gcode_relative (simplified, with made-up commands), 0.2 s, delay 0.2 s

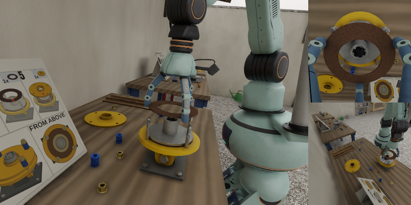R 279 315 994, -1 -2 -100, 50 86 -2, 135, tips 0 -76 148, 65 37 148, -65 37 147. Base. Camera 230 812 1145, 20 -94 -28, -97 -24 11

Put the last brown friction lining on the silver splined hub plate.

G91 G1 X-0.2 Y0.1 Z-4.2 A0.0 B0.0 C0.0 S119.7
